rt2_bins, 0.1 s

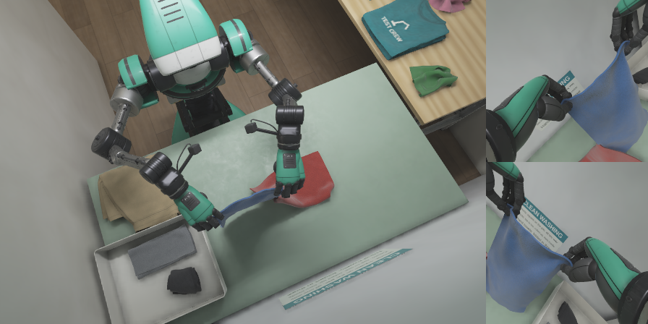R 695 -109 382, 30 18 -94, 88 32 35, 0, tips 19 46 122, 24 59 127, 4 51 124, -12 49 122, -27 51 109. L 697 88 379, 30 -18 -94, -89 31 -34, 0, tips 17 -47 121, 25 -56 126, 4 -53 125, -13 -48 121, -28 -50 109. Base. Camera 814 -56 1206, -27 9 -96, 39 92 -2

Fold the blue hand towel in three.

0 134 128 127 127 122 127 255 128 128 128 128 128 128 128 128 128 128 128 128 128 128 128 134 128 127 128 123 129 255 128 128 128 128 128 128 128 128 128 128 128 128 128 128 128 128 128 128
